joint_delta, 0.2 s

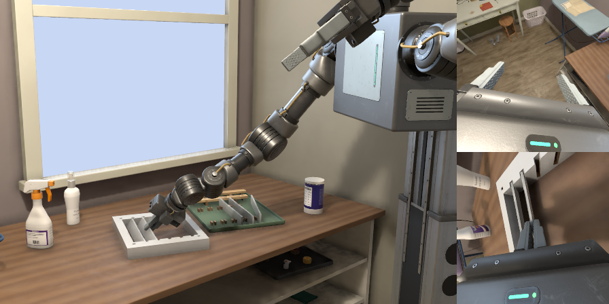R joints 30 19 -50 55 17 -53 -59, 659 -364 34, 57 -42 -70, -81 -13 -58, 6. L joints 14 107 15 130 -65 -8 -56, 474 497 609, 79 7 -61, -9 -97 -23, 110. Torso joints 840. Base. Camera 742 1266 630, -20 -96 -21, -98 20 1

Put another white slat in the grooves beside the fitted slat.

R500500500500500500500514 B500500500
